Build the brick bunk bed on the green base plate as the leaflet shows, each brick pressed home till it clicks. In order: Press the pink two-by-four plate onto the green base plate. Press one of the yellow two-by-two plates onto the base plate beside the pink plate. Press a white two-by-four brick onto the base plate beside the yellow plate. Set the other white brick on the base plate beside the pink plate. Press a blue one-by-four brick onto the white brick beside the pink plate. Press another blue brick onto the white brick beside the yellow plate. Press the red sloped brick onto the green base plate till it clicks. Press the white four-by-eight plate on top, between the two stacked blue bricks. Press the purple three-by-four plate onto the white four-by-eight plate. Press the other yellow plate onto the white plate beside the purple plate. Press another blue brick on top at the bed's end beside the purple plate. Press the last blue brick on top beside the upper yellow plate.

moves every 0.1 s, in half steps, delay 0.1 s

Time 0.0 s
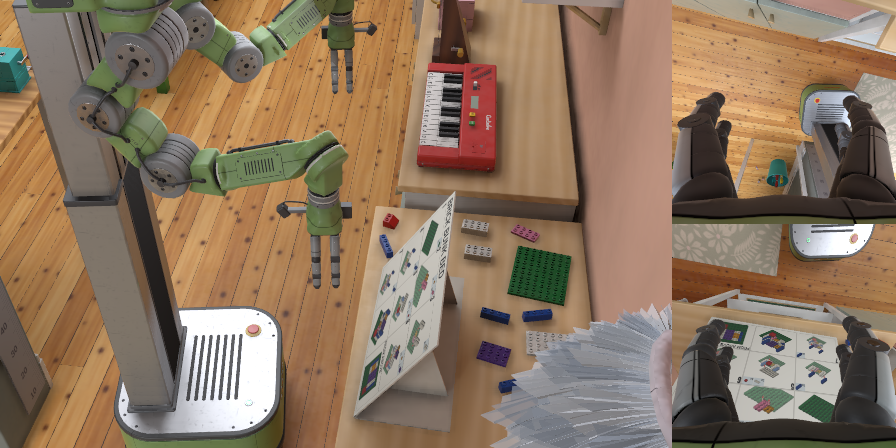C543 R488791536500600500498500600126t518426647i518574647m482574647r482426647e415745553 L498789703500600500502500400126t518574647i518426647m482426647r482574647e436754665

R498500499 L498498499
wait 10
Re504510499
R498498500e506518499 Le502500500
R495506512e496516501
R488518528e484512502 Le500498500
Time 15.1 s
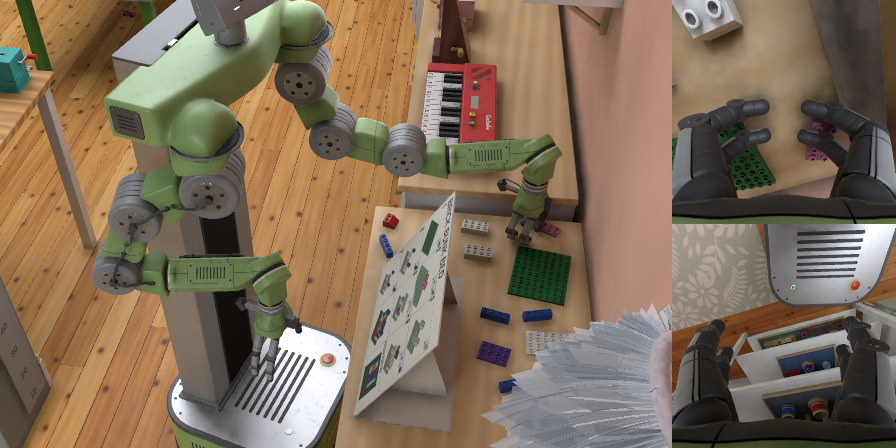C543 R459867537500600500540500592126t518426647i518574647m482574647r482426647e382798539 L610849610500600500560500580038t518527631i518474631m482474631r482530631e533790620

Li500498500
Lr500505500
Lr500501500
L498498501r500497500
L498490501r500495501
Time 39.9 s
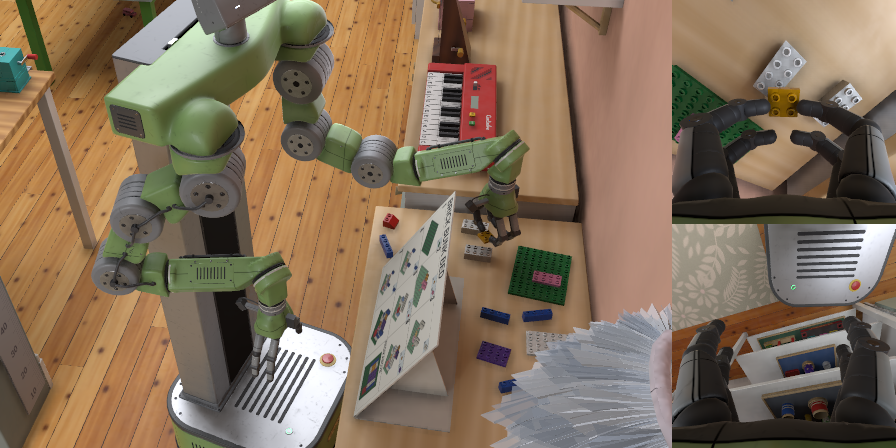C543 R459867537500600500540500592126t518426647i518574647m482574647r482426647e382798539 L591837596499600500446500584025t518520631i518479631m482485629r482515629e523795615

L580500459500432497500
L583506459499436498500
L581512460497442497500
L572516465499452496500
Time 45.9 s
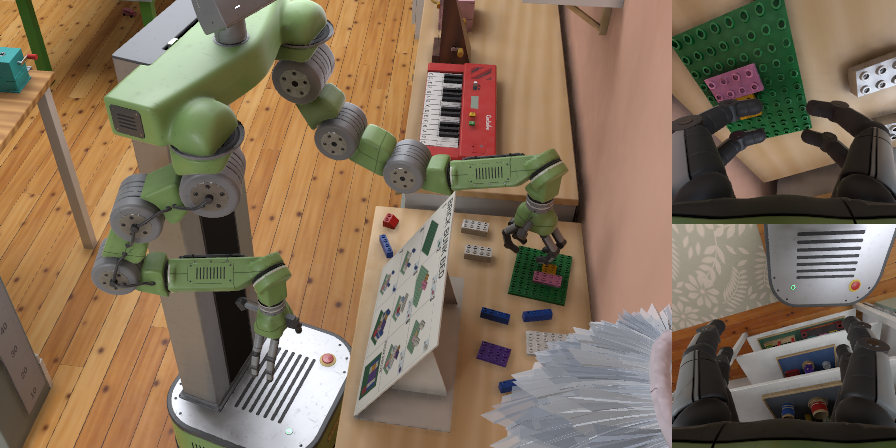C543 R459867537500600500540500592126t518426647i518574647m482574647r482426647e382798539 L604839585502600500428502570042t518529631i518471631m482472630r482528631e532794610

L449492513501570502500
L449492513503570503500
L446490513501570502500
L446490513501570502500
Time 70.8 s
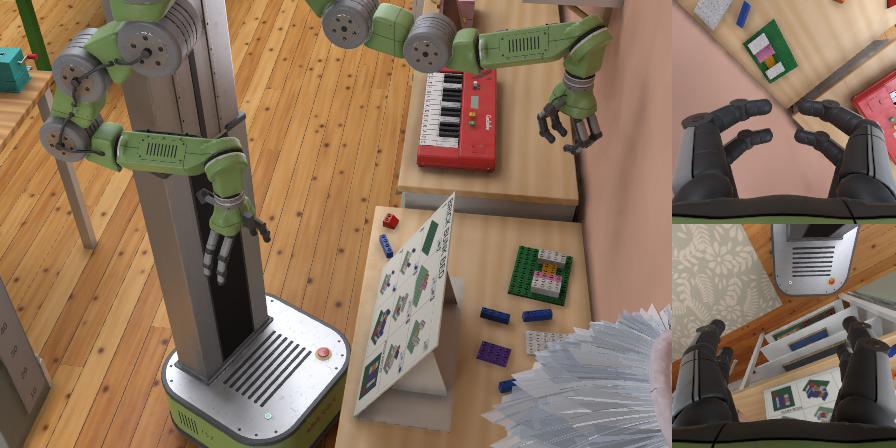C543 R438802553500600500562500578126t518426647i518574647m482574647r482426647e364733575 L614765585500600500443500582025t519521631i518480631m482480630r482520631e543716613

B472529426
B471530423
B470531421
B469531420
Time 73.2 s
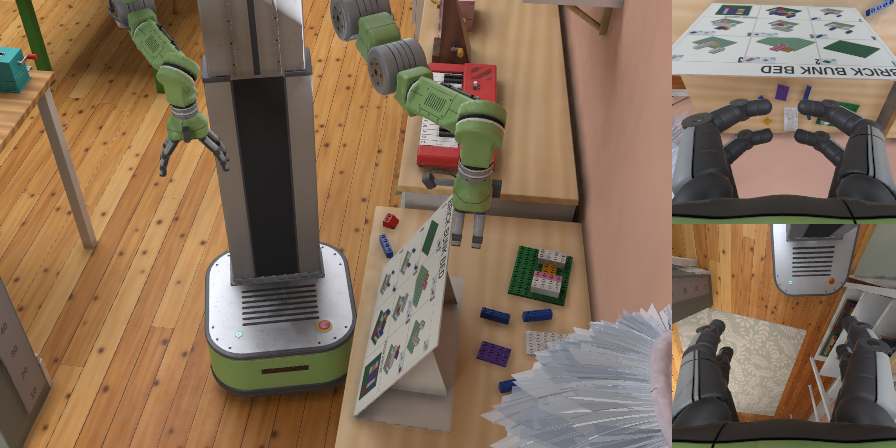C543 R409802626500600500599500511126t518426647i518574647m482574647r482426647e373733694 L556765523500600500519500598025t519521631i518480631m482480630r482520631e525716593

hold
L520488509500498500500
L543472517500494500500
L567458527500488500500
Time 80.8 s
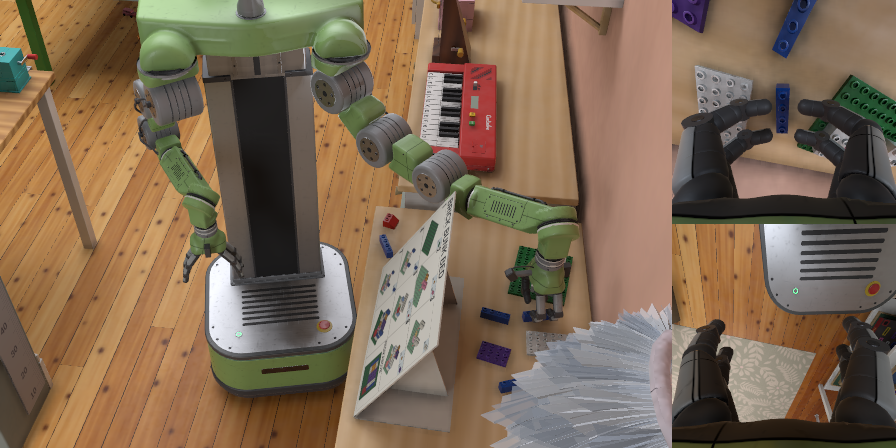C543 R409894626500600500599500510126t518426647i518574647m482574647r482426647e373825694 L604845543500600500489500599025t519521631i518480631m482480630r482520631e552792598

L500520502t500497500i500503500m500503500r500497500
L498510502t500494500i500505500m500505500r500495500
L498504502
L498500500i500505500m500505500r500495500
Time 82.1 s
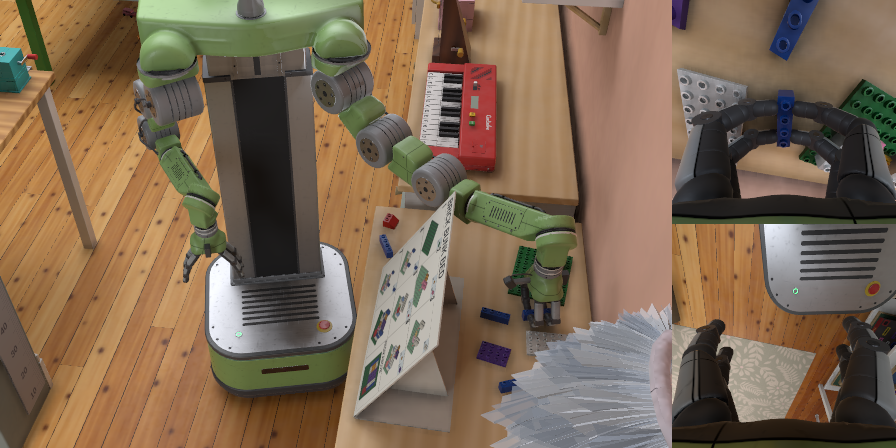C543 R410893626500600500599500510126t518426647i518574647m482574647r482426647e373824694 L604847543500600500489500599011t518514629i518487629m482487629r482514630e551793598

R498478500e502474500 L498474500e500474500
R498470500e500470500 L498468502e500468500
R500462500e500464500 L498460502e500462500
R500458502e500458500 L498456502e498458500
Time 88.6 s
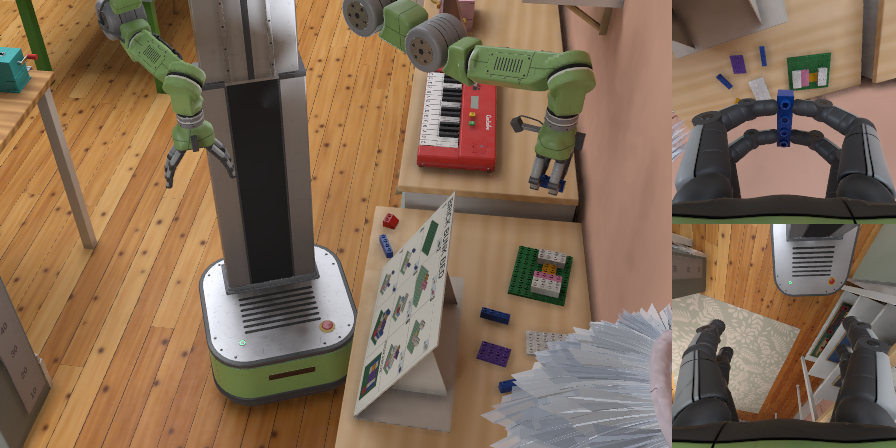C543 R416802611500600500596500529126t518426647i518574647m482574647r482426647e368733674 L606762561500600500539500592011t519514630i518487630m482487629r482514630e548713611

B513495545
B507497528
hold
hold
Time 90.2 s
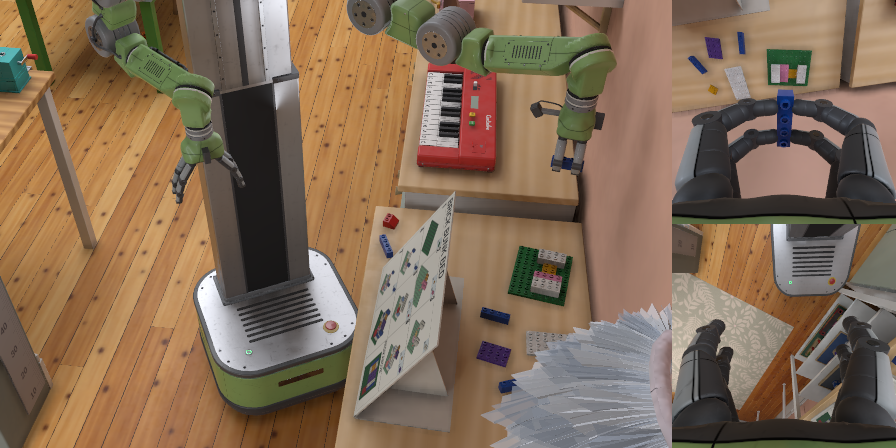C543 R420805607500600500593500536126t518426647i518574647m482574647r482426647e367735663 L612765570500600500533500595011t519514630i518487630m482487629r482514630e551715616

R500534502e500536500 L498532502e500536500
R498542502e500540500 L498540502e500542500
R498548502e500542500 L498548502e500546500
R498550502e500544500 L498548502e500546500
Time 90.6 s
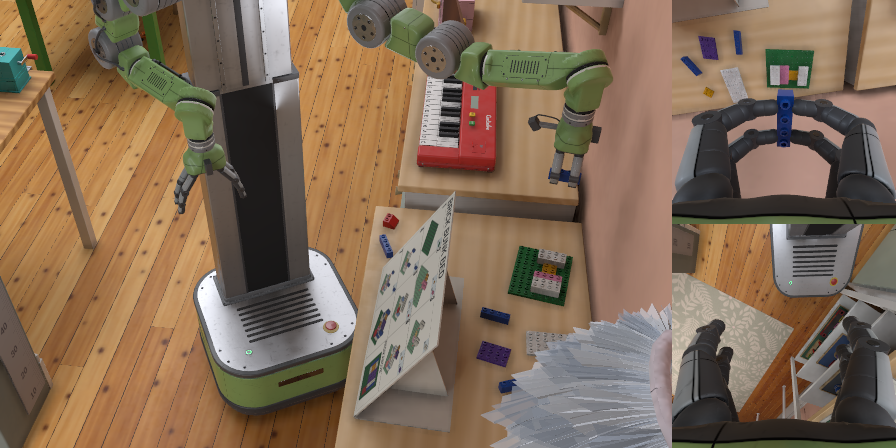C543 R420814607500600500593500536126t518426647i518574647m482574647r482426647e367744663 L612774570500600500533500595011t519514630i518487630m482487629r482514630e551724616

R498546502e500544500 L498544502e500544500
R498542500e500544500 L498540502e500542500
R498544500e500544500 L498542502e500544500
R498544502e500544500 L498542502e500544500
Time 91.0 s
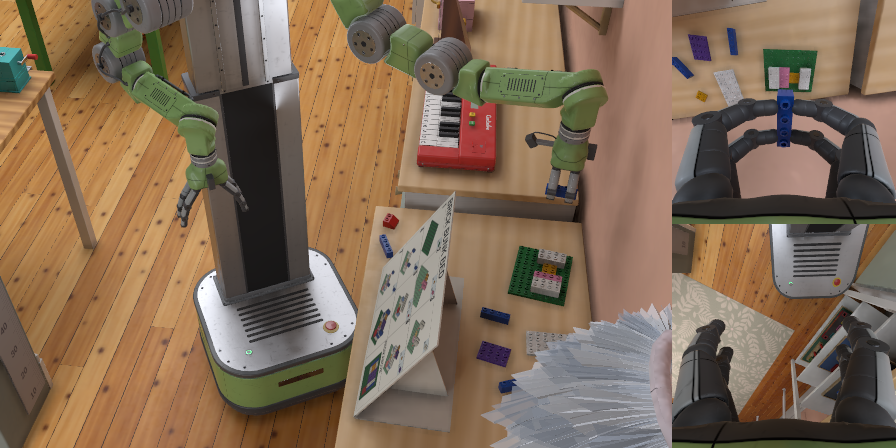C543 R420824607500600500593500536126t518426647i518574647m482574647r482426647e367754663 L612784570500600500533500595011t519514630i518487630m482487629r482514630e551734616

R498542502e500544500 L498542502e500544500
R498542502e500544500 L498542502e500544500
R498544502e500544500 L498542502e500544500
R498544502e500544500 L498542500e500544500
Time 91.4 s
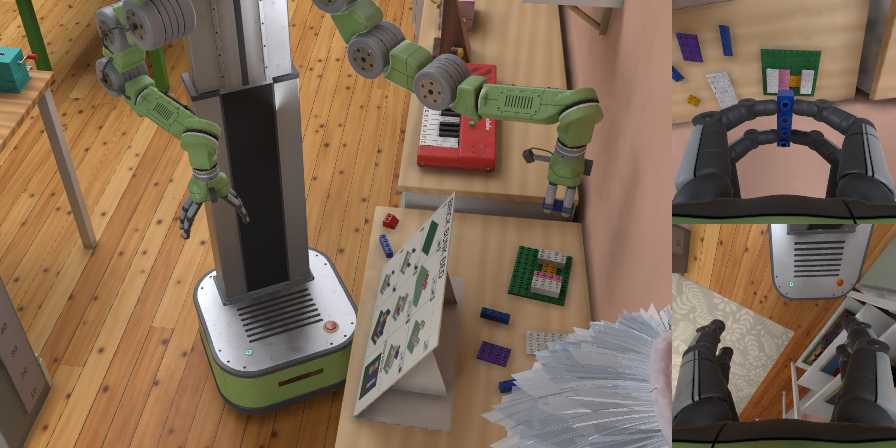C543 R420834607500600500593500536126t518426647i518574647m482574647r482426647e367763663 L612794570500600500533500595011t519514630i518487630m482487629r482514630e551744617

R500544500e502544500 L498542500e500544500
R500540500e502544500 L498538502e500542500
R498540500e500542500 L498538502e500542500
R498542502e500542500 L498540502e500542500
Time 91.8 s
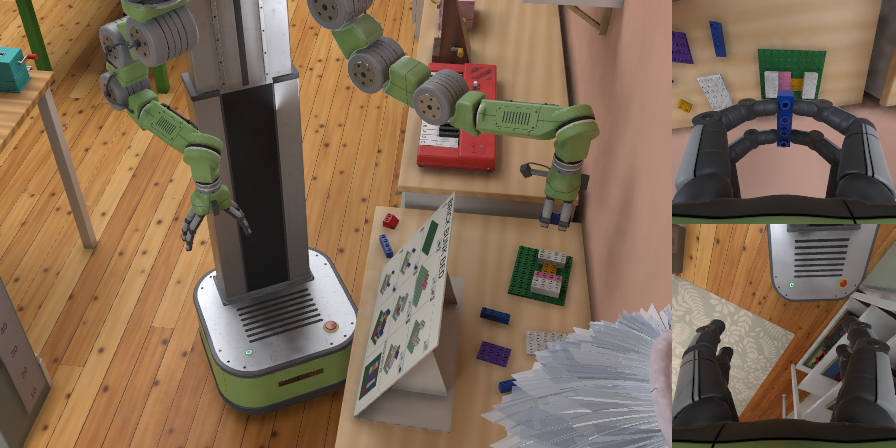C543 R420845607500600500593500536126t518426647i518574647m482574647r482426647e367773663 L612805570500600500533500595011t519514630i518487630m482487629r482514630e551753616

R498542502e500542500 L498538502e500542500
R498540502e500542500 L498538502e500542500
R498542502e500542500 L498540500e500542500
R500540500e500542500 L498538500e500540500
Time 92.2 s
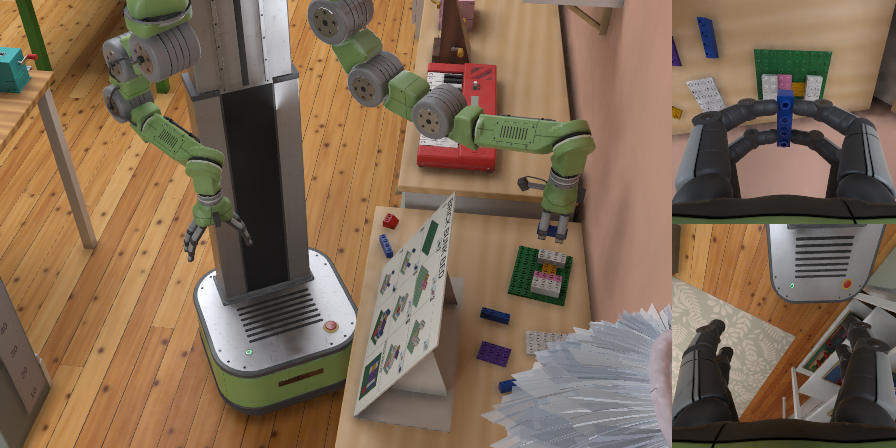C543 R420853607500600500593500536126t518426647i518574647m482574647r482426647e367782663 L612813570500600500533500595011t519514630i518487630m482487629r482514630e551763616

R500540500e502542500 L498538502e500540500
R498540502e500542500 L498538502e500540500
R498542502e500542500 L498540502e500542500
R498540500e500542500 L498538502e500542500
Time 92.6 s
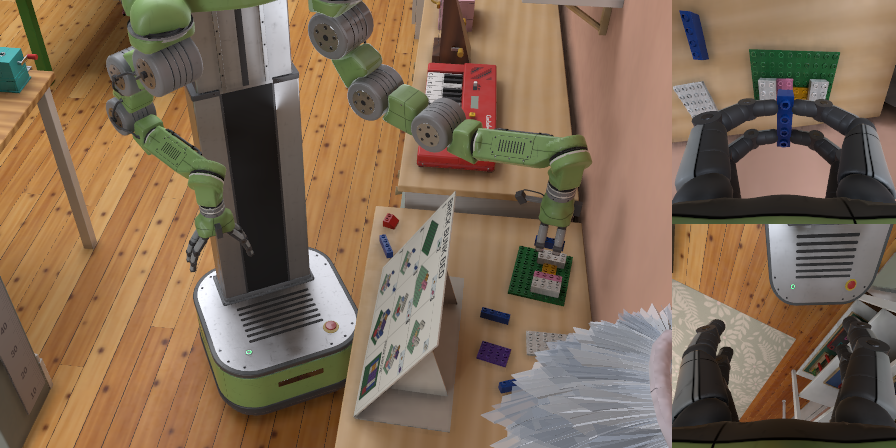C543 R420863607500600500593500536126t518426647i518574647m482574647r482426647e367791663 L612823570500600500533500595011t519514630i518487630m482487629r482514630e551772616

R498536500e500540500 L498534502e500538500
R500528502e500538500 L498526500e500534498
R500520502e500528500 L498518500e502524498
R498510502 L498508502
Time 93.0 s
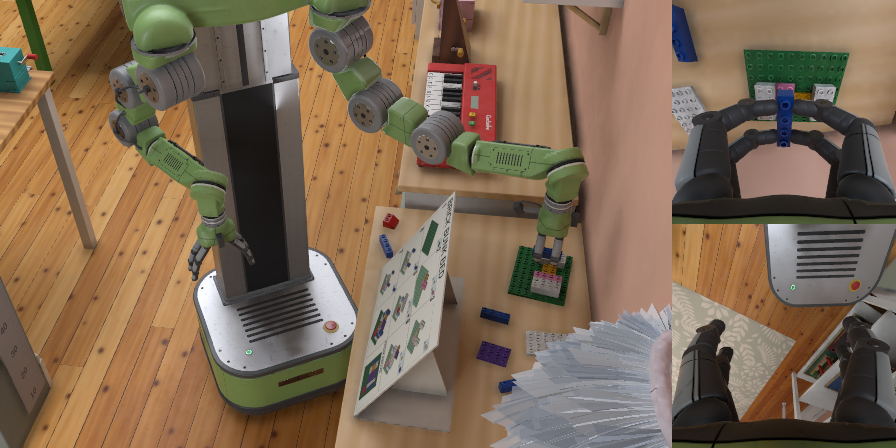C543 R420868607500600500593500536126t518426647i518574647m482574647r482426647e367799663 L612828570500600500533500595011t519514630i518487630m482487629r482514630e551779616

hold
L498500502
hold
hold
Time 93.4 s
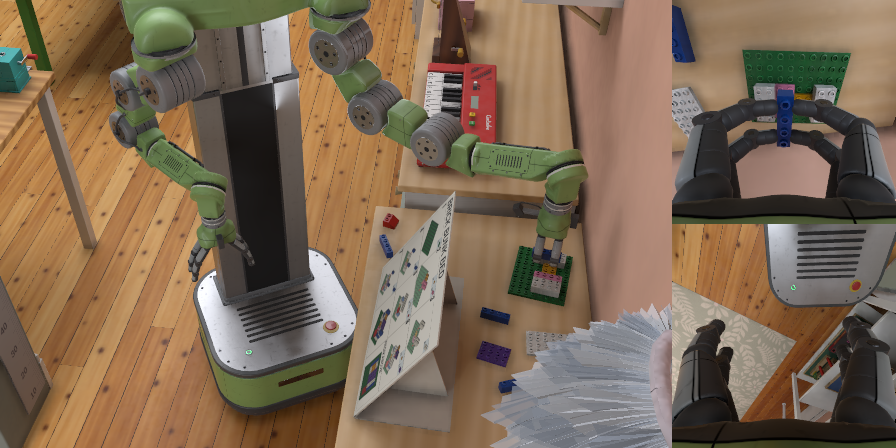C543 R420868607500600500593500536126t518426647i518574647m482574647r482426647e367799663 L612828570500600500533500595011t519514630i518487630m482487629r482514630e551779616

Lt499494497i499513492m499513493r499485491
L498502496
L498508484
L499516470
L498526456
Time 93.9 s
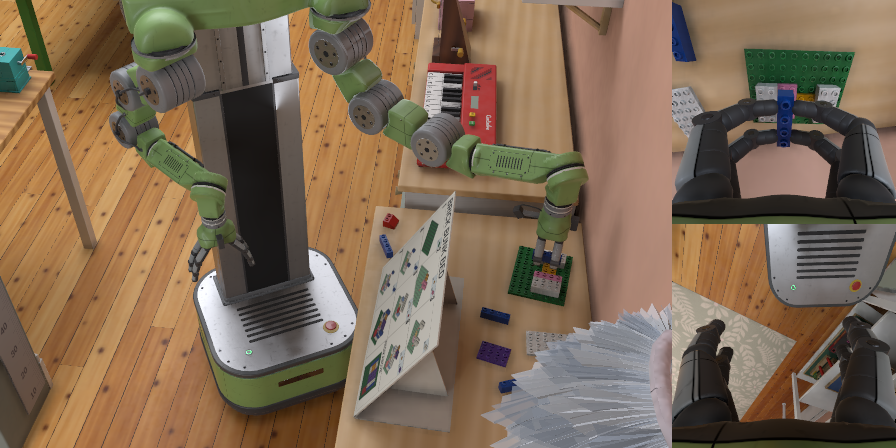C543 R420868607500600500593500536126t518426647i518574647m482574647r482426647e367799663 L612830568500600500533500595011t518514630i518487630m482487629r482514630e552779614

L498528460
L496522476
L497512492
hold
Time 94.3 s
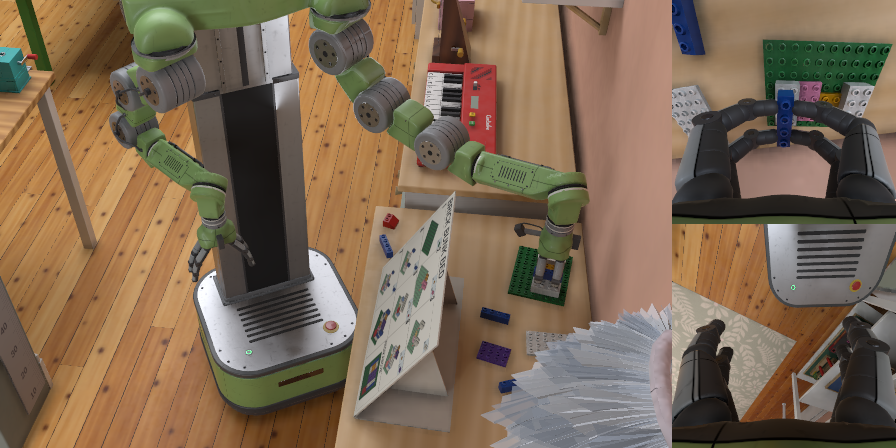C543 R420869607500600500593500536126t518426647i518574647m482574647r482426647e367799663 L612836560500600500533500595011t518514630i518487630m482487629r482514630e553778610

hold
hold
hold
hold
L498498500
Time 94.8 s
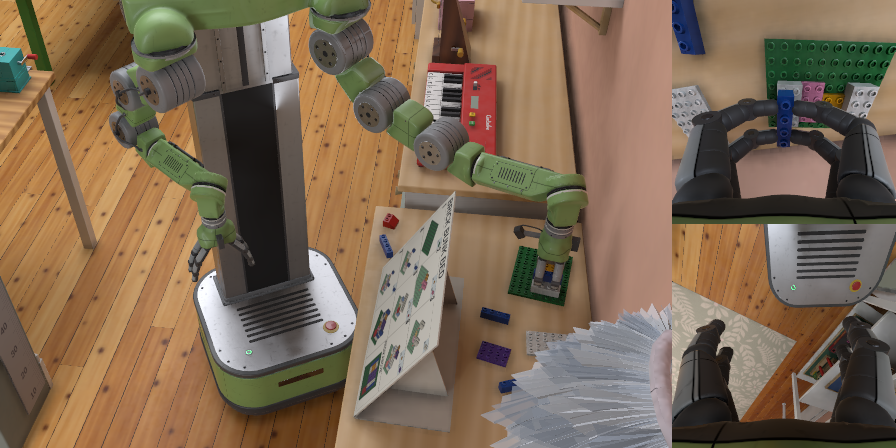C543 R420869607500600500593500536126t518426647i518574647m482574647r482426647e367799663 L612836560500600500533500595011t518514630i518487630m482487629r482514630e553778610

hold
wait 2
L498508500500500502500
L496514500502498502500
L496514500
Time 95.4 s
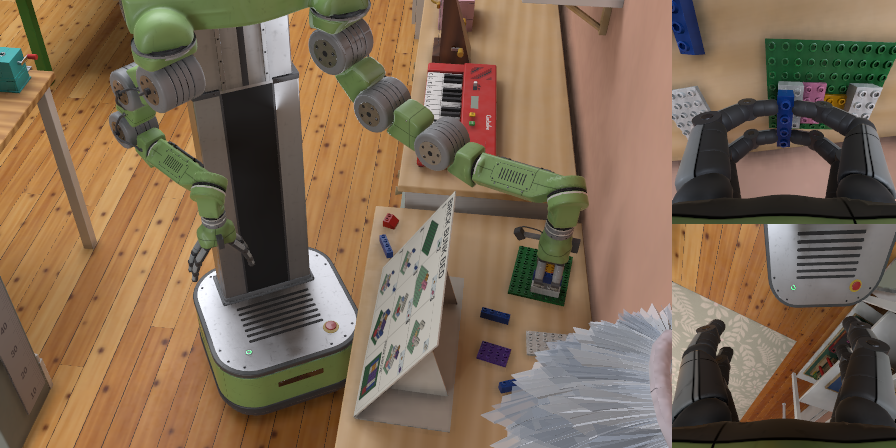C543 R420869607500600500593500536126t518426647i518574647m482574647r482426647e367799663 L611838560499600501532499595011t518514630i518487630m482487629r482514630e553778610

L498510500
L498506502
L498504502i499513492m499514493r499485491
Li499513492m499514493r499485491
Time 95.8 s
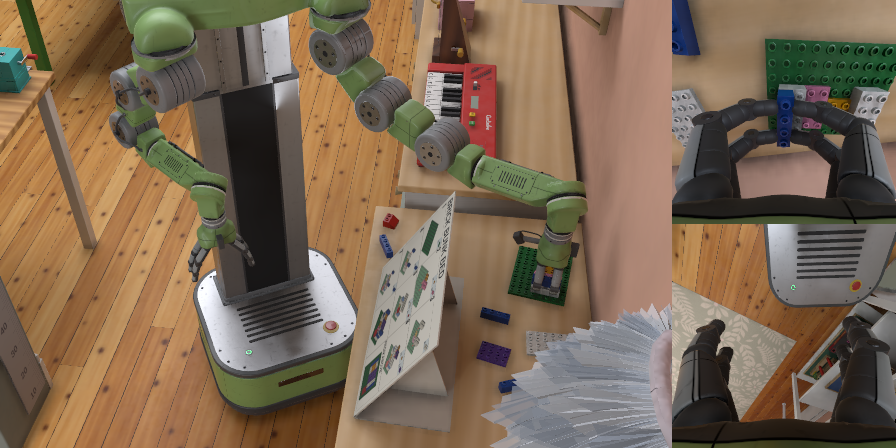C543 R420869607500600500593500536126t518426647i518574647m482574647r482426647e367799663 L611840560499600501532499595011t518514630i518487630m482487630r482514630e553778610

L500500502i499513492m499514493r499485491
L498502502i499513492m499513492r499485491
L498502502i499513492m499513492r499485491
Li499513492m499513492r499485491
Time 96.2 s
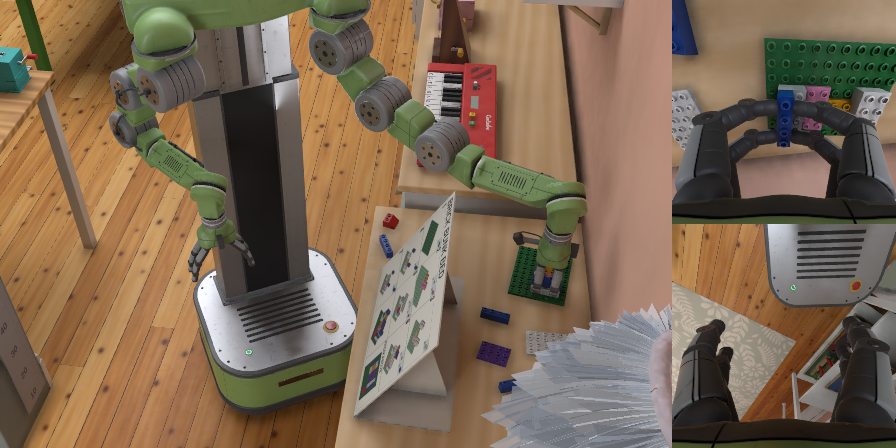C543 R420869607500600500593500536126t518426647i518574647m482574647r482426647e367799663 L611840560499600501532499595011t518514630i518487630m482487629r482514630e553778610

Li499513492m499513493r499485491
R500500500 Li499513492m499513493r499485491
Li499513492m499513493r499485491
Li499513492m499513493r499485491
Li499513492m499513493r499485491
Li499513492m499513493r499485491
Li499513492m499513493r499485491
Lt501492495i499516489m499517490r499482488
L500502500t501485491i499524482m499525482r499474480
Lt500483490i499527479m499527480r499472478
L498500504i499527479m499527480r499472478
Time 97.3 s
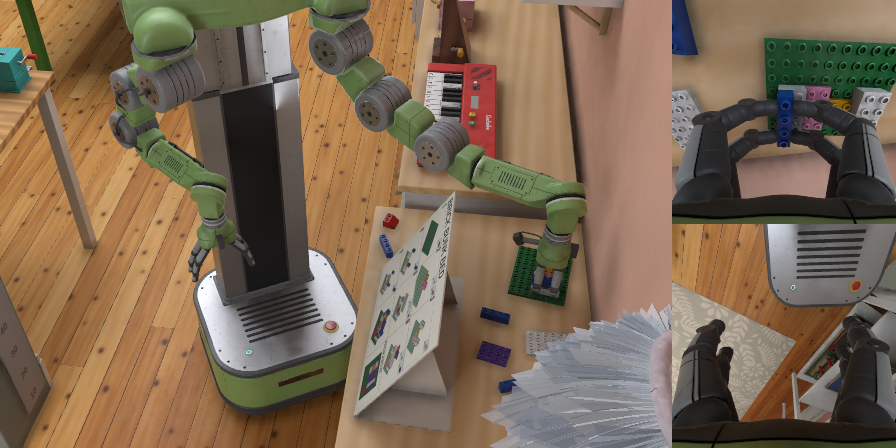C543 R420869607500600500593500536126t518426647i518574647m482574647r482426647e367799663 L612841560500600501532499595011t519514630i518487629m482487629r482514630e553778610

Li499527479m499527480r499471478
L496498502t500484489i499527478m499527479r499471477
Li499527479m499527480r499471478
L498498498i499527479m499527480r499471478
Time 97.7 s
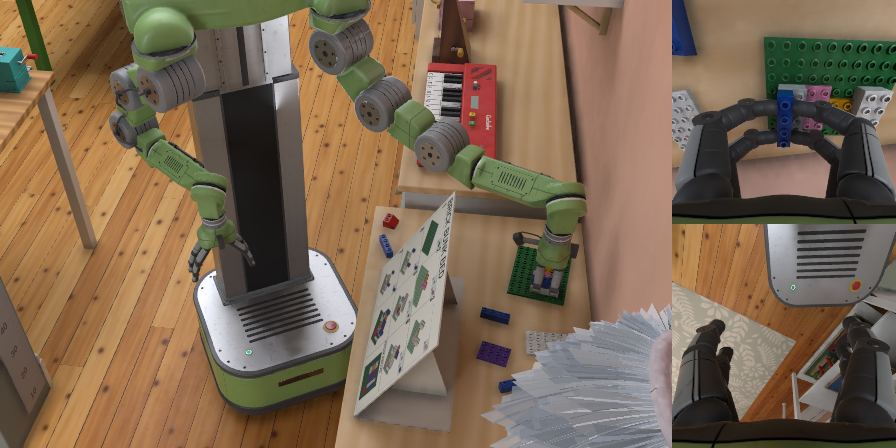C543 R420869607500600500593500536126t518426647i518574647m482574647r482426647e367799663 L611841560499600501532499595010t519513630i518487629m482487629r482514629e553779610

L500500498i499527478m499527479r499471477
L500504500i499527478m499527479r499471477
L500508502i499527479m499527480r499471478
L498514504i499527479m499527480r499471478
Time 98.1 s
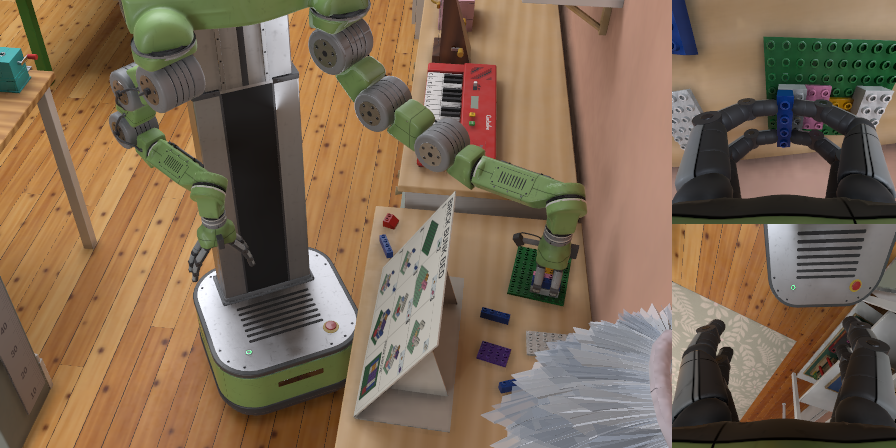C543 R420869607500600500593500536126t518426647i518574647m482574647r482426647e367799663 L611841560500600501532500595010t519514630i518487629m482487629r482514629e553778610

L498518504i499527479m499527480r499471478
R500500500 L498524504i499527479m499527480r499471478
L498524504i499527479m499527480r499471478
L498524504t499483487r500472479
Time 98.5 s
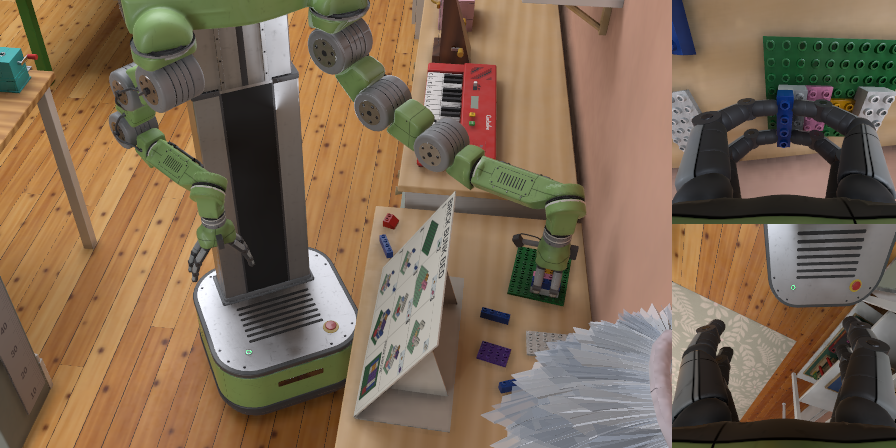C543 R419869607500600500593500536126t518426647i518574647m482574647r482426647e367799663 L611842560500600500532500595011t519513629i518487629m482487629r482514629e553778610

hold
hold
hold
hold
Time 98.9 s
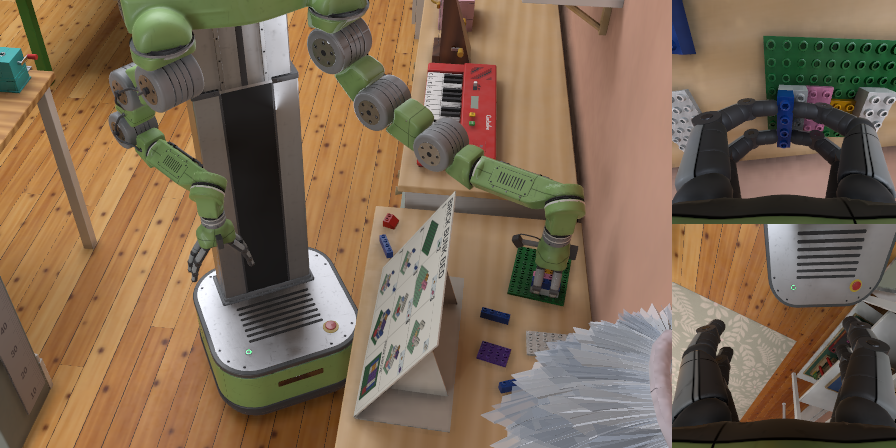C543 R419869607500600500593500536126t518426647i518574647m482574647r482426647e367799663 L611842560500600500531500595011t517514629i518487629m482487629r482514629e553779610

L500510504t501485491i500522486m500522486r500477486
L500500504t501495497i500508496m500509496r500491496
L498500504t500501500i500501500m500501500r500499500
L498500504500500502500t500502500i500499500m500499500r500501500
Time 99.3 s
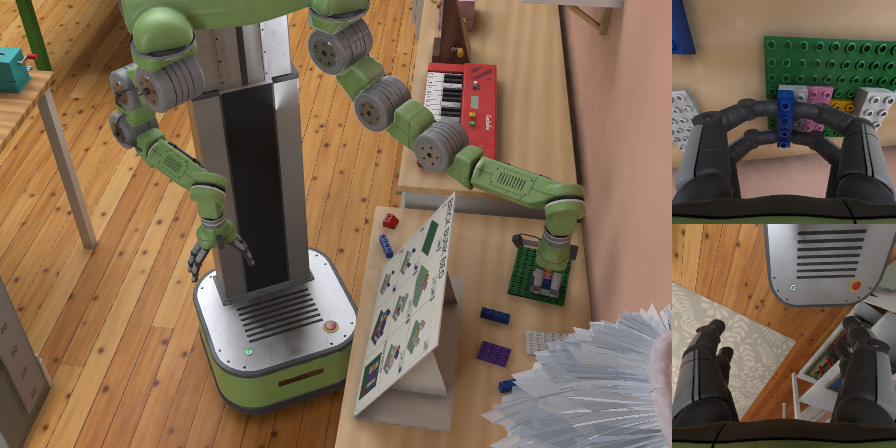C543 R420869607500600500593500536126t518426647i518574647m482574647r482426647e367799663 L612842560500600501532499595011t517515629i518487629m482487629r482514629e553779610

hold
hold
L498500502
L498498500
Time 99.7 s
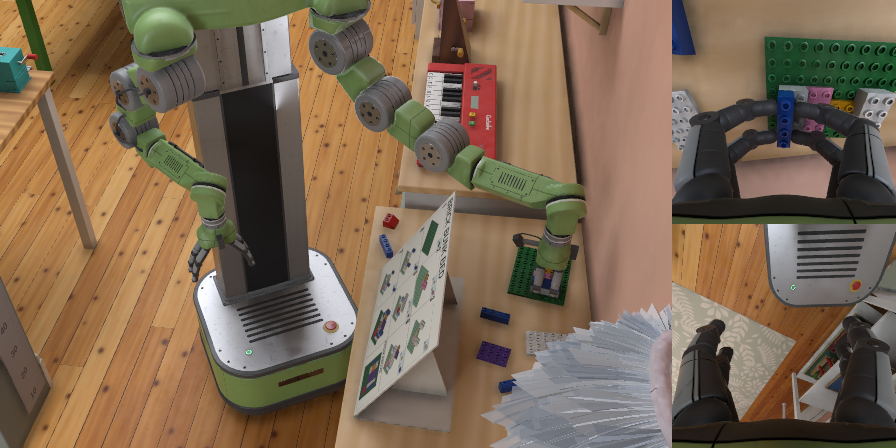C543 R420869607500600500593500536126t518426647i518574647m482574647r482426647e367799663 L611842560499600501531500595014t517516630i518486629m482486629r482515630e553779610

L498488502t500507500i500491500m500491500r500508500
L496476504500502500500t500516502i500482500m500482500r500517500
L477462510500516500500t501518506i500477505m500477505r500522505
L458458518500532498500t500518513i500482512m500482512r500521513
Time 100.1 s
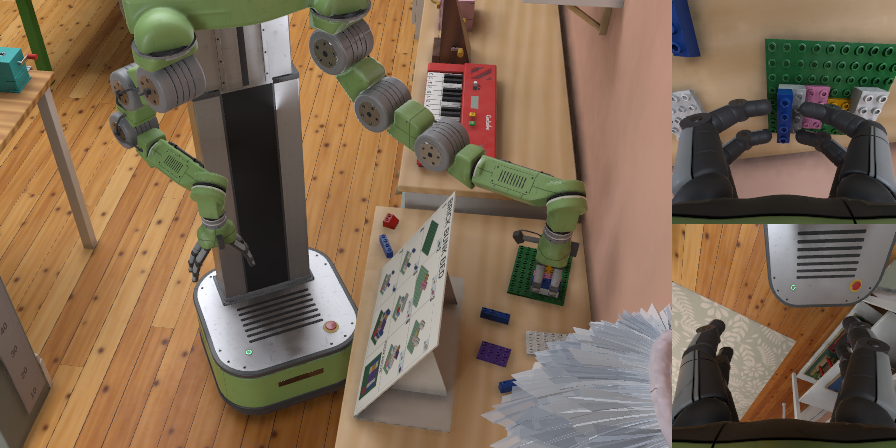C543 R420869607500600500593500536126t518426647i518574647m482574647r482426647e367799663 L608836561499600500539500592048t517532634i518468632m482468632r482532632e552779611

L452468523500548498500t501517515i500486515m500487515r500513515
L454478522500560500500t501510510i500490512m500491512r500510512
L458484520500566502500t501504504m500494506
L460488520502566502500r500502502
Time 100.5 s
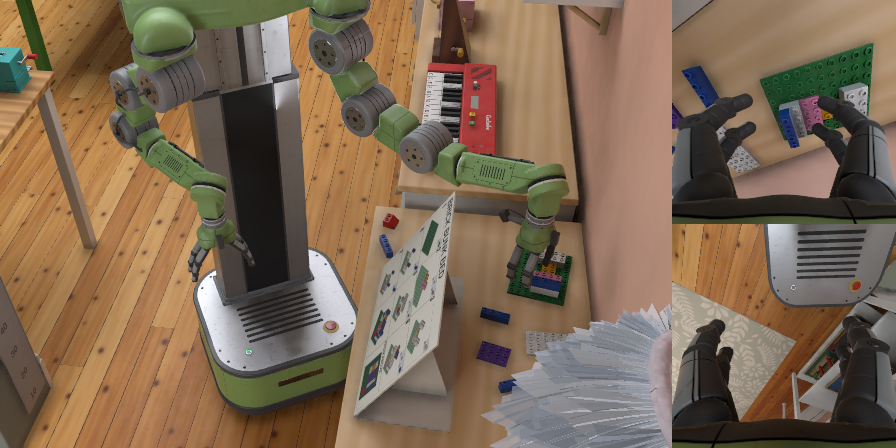C543 R420869607500600500593500536126t518426647i518574647m482574647r482426647e367799663 L600832566500600500571500570073t518545647i518456646m482456646r482545646e544784616

L462492520502566500500i500499501m500499501
L464494519500566500500t500501500
L464496519500564500500
L462498520500564500500
